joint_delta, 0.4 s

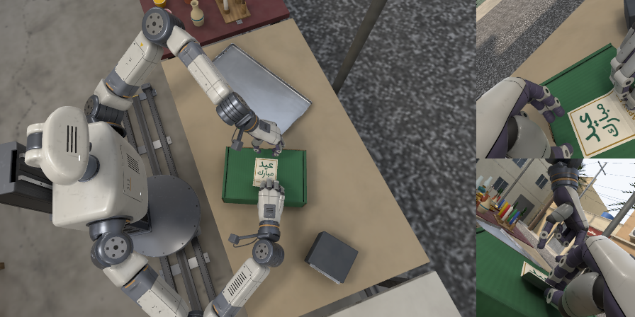R joints 55 55 -46 103 132 -44 -55, 544 -113 106, 19 68 -71, 19 68 71, 0, tips 15 41 124, 21 51 125, 5 52 124, -12 51 121, -27 50 110. L joints 124 24 -111 98 92 -53 65, 572 -8 134, -4 -16 -99, -96 27 0, 35, tips 15 -22 124, 24 -71 125, 6 -72 126, -10 -40 66, -21 -39 59. Torso joints 510. Base. Camera 452 -320 1029, 2 32 -95, 98 -20 -4

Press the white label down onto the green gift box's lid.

R501499498501498501502500t501512496i500492497m499495497r500498500l500500500 L480458484511442510561499t501499499i500499500m500500500r501500500l500500500 B500500500
